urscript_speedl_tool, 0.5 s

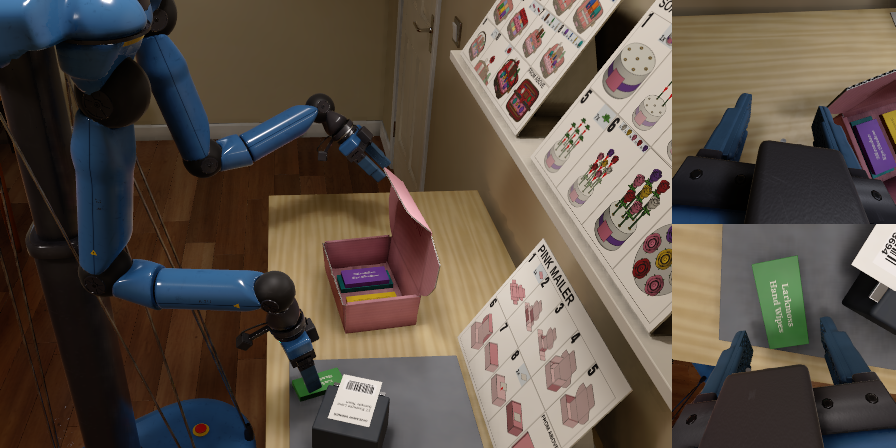R -47 986 1005, 24 97 11, 40 0 -92, 72. L 130 847 1595, 72 67 -19, -24 -1 -97, 65. Base. Camera 1049, 1 54 84, 100 -1 0

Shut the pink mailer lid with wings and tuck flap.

speedl(in_tool([-0.017, -0.001, 0.062, 0.00, 0.00, 0.00]), a=5) # right
rq_move(141) # right
speedl(in_tool([0.000, 0.000, 0.000, 0.00, 0.00, 0.00]), a=5) # left
rq_move(79) # left
set_base([0.000, 0.000, 0.000])
